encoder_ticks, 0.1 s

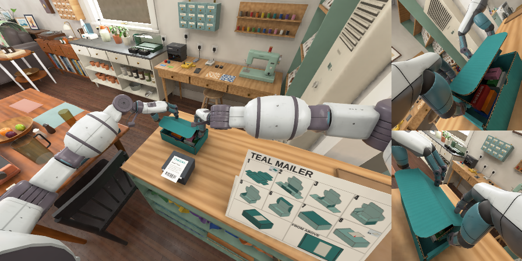R joints 90 36 -102 113 31 -57 85, 652 45 123, 11 18 -98, 95 27 15, 54, tips 22 21 153, 30 96 155, 6 95 154. L joints 37 44 -25 96 93 -53 -54, 712 214 125, 31 -34 -89, -37 82 -45, 54, tips 22 -21 153, 30 -95 155, 6 -95 154. Torso joints 559. Base. Head 6 46. Camera 121 8 661, 69 7 -72, 10 -99 0
3076,2453,892,3339,2403,1402,3017,54,22,21,153,30,96,155,6,95,154,2472,2552,1761,3136,3105,1450,1430,54,22,-21,153,30,-95,155,6,-95,154,559,0,0,2048,2113,2570

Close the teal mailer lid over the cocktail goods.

3078,2452,891,3336,2408,1402,3014,51,22,23,153,30,93,155,6,95,154,2473,2551,1761,3134,3105,1449,1428,52,21,-23,154,30,-95,155,6,-95,154,559,0,0,2048,2113,2570
